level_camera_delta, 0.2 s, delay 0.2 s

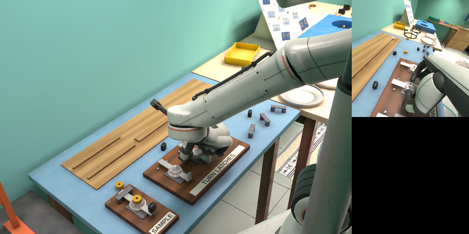R 29 706 821, -23 94 24, 72 0 69, 16, tips 25 40 154, 25 90 157, 9 64 88, -14 61 80, -31 60 72. Base. Camera 736, -2 57 82, 100 4 0

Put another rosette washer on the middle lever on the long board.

R500500500500500500503t500497500i500503500m500500500r500500500l501500501
